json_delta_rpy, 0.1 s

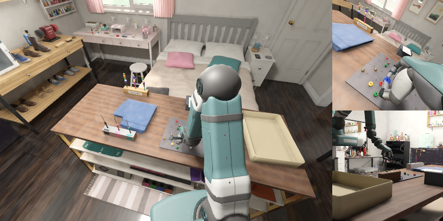R 472 21 922, 9 24 -97, 94 -34 0, 6, tips 18 30 107, 18 59 109, 6 45 64. Base. Head -8 47. Camera -7 162 1677, 69 -10 -72, -14 -99 0

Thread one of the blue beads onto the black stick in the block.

{"arm": {"position": {"x": 8.7, "y": 20.5, "z": 8.0}, "rotation": {"roll": 0.0, "pitch": 0.0, "yaw": 2.5}, "grip": 0.00, "index": {"index_x": 0.3, "index_y": -1.2, "index_z": -1.3}, "middle": {"middle_x": 0.0, "middle_y": 0.1, "middle_z": -1.1}}}
